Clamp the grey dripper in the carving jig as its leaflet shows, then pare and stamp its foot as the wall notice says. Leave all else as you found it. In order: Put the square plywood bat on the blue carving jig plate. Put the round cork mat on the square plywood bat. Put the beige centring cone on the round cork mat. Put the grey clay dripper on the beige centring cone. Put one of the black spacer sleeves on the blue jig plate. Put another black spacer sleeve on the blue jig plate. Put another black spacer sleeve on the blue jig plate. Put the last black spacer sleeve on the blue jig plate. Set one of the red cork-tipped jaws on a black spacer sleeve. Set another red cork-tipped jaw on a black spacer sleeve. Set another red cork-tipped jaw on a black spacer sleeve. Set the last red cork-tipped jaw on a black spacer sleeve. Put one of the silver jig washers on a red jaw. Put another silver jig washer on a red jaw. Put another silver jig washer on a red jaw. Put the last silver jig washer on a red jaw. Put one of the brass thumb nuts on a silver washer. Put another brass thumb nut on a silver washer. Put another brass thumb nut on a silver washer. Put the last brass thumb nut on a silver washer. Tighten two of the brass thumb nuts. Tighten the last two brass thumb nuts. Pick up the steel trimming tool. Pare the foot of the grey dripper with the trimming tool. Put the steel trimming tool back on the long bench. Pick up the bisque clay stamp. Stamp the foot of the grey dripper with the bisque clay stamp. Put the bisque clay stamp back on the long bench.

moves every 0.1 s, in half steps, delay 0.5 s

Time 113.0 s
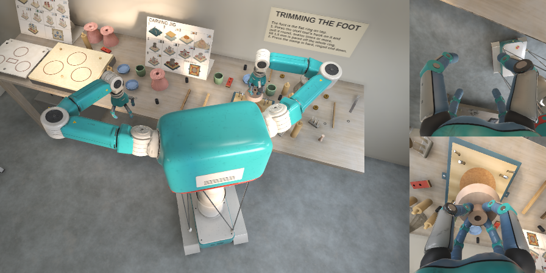C559 R565766479500600500435500576026t500481623i519500623m500520622r480500623e634715457 L400768450500600500569500572090t500552623i551500623m500448623r448500623e362706389

R500520498i484499492r515499493
Ri484499492r515499493
Ri484499492r515499493
Ri484499492r515499493
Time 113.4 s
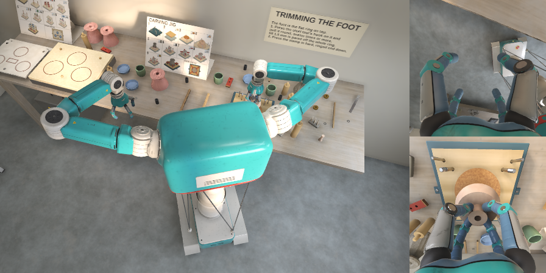C559 R565782479500600499454501589026t500481623i519500623m500520622r480500623e634723457 L400768450500600500569500572090t500552623i551500623m500448623r448500623e362706388

R500500498i484499492r515499493
R500514498i484499492r515499493
R501522496i484499492r515499493
R501522496i484499492r515499493
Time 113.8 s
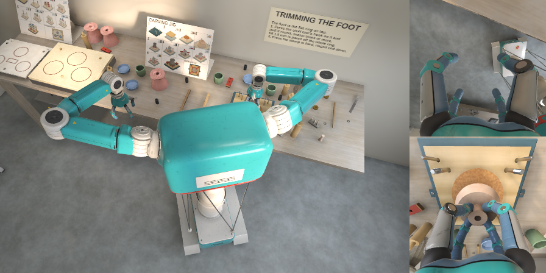C559 R565787479500600500454500589026t500481623i519500623m500520622r480500623e634726457 L400768450500600500569500572090t500552623i551500623m500448623r448500623e362706388

R500518498i484499492r515498493
R500520498i484498492r515498493
R500522500i484498492r515498493
R498520500i484498492r515498493
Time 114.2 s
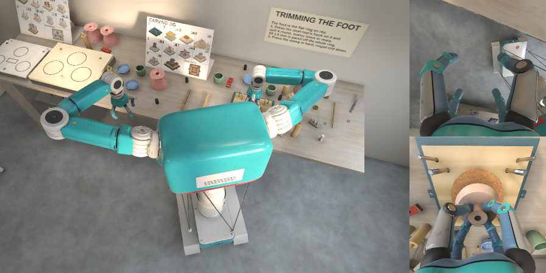C559 R565790479500600500454500589026t500481623i519500623m500520622r480500623e634727457 L400768450500600500569500572090t500552623i551500623m500448623r448500623e362706388

R498516498i484498492r515498493
Ri484498492r515498493
Ri484498492r515498493
Ri484498492r515498493
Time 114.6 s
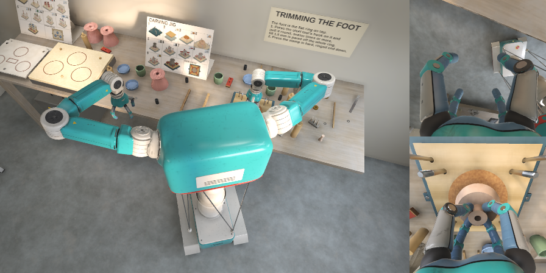C559 R566795479500600500454500589026t500481623i519500623m500520622r480500623e634730457 L400768450500600500569500572090t500552623i551500623m500448623r448500623e362706388

Ri484498492r515498493
R500498500t500507497i490499495m500491496r510499496
Rt500501499i498500499m500498499r502500499
Rt500499500i501500500m500501500r499500500
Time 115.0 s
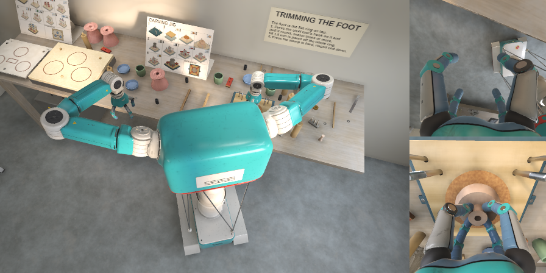C559 R565798479500600500454500589026t500481623i519500623m500520622r480500623e634732457 L400768450500600500569500572090t500552623i551500623m500448623r448500623e362706388

R500496498t500498500i502500500m500502500r498500500
Rt500497500i503500500m500503500r497500500
Rt500493500i506500500m500506500r494500500
Rt500493500i507500500m500507500r493500500
Rm500505500r495500500
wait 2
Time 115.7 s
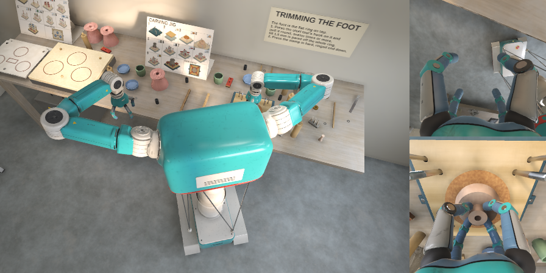C559 R565798479500600500454500589030t500479623i522500623m500522623r478500623e633732457 L400768450500600500569500572090t500552623i551500623m500448623r448500623e362706388

hold
hold
R500480498t500493500i507500500m500507500r493500500
R502462500t500485500i515500500m500515500r485500500
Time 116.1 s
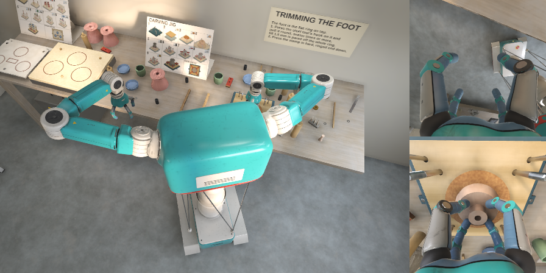C559 R565798479500600500454500589043t500472623i528500623m500528623r472500623e634732457 L400768450500600500569500572090t500552623i551500623m500448623r448500623e362706388

R502444500t500478500i523500500m500523500r477500500
R506434501t500474500i527500500m500527500r473500500
R515426505t500473500i528500500m500529500r471500500
R527426509
R541432518
R556442526t500496499
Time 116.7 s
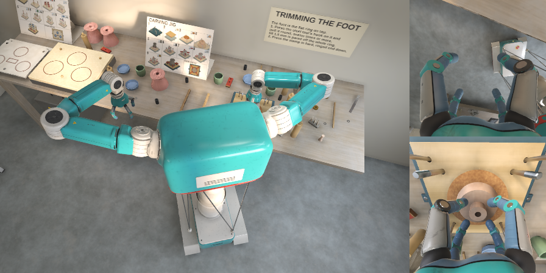C559 R566793479500600500454500589061t500462624i537500623m500537623r464500623e634729457 L400768450500600500569500572090t500552623i551500623m500448623r448500623e362706388

R571462533m500501500
R580482537
R582492537500500498500
R584496539i501500500
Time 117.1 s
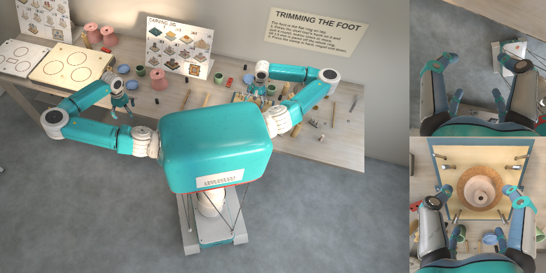C559 R569780480500600500454500589117t500435624i564500624m500565624r435500624e636721454 L400768450500600500569500572090t500552623i551500623m500448623r448500623e362706388

R584498539
R584498537
R584498537t500501500
R584498539
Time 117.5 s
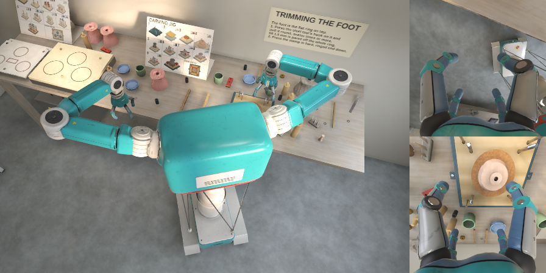C559 R585771488500600500454500589125t500431623i568500623m500569623r432500624e643712442 L400768450500600500569500572090t500552623i551500623m500448623r448500623e362706388

R584498539
R586498540e500498498
R586498538e496498507
R584496539e495506513
